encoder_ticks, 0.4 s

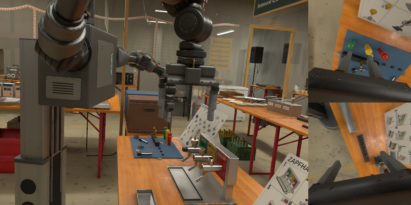R joints 140 47 -134 122 -70 25 -124, 436 -360 1170, 0 0 -100, 99 17 0, 110. L joints 95 78 -126 63 -63 14 -81, 362 738 921, 0 -1 -100, 34 -94 0, 42. Torso joints 824. Base. Camera 409 -989 1287, -8 99 -15, 99 9 7
3647,2583,520,3432,1254,2337,641,110,3132,2932,617,2770,1332,2212,1125,42,824,0,0,2048

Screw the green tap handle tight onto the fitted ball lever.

3647,2584,520,3432,1254,2336,640,110,3038,2895,613,2643,1400,2294,1175,42,824,0,0,2048
